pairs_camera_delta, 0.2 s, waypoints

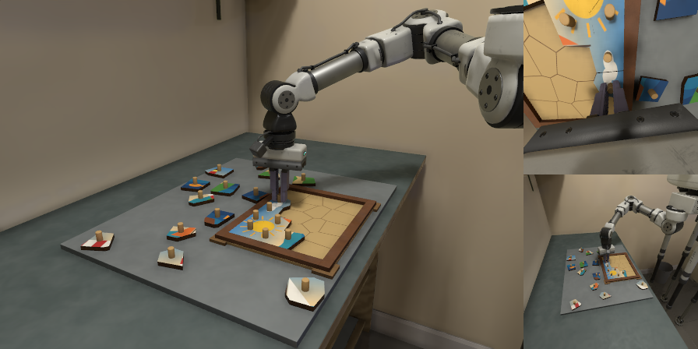R 41 48 864, 2 94 35, -94 -11 33, 10. Base. Camera 390, -1 -94 -35

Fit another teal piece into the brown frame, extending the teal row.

position x=+0 y=+0 z=+0 rotation rx=+0.1 ry=+0.0 rz=+0.0 grip=+18
